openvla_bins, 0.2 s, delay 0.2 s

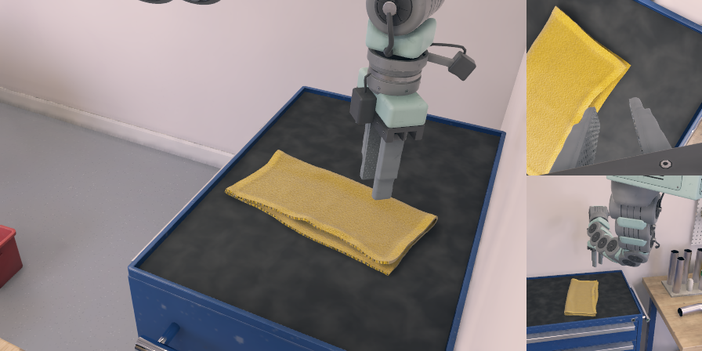R 154 6 758, -2 81 58, 20 57 -80, 36. Camera 1555, 2 -81 -58

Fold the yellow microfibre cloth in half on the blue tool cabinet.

done
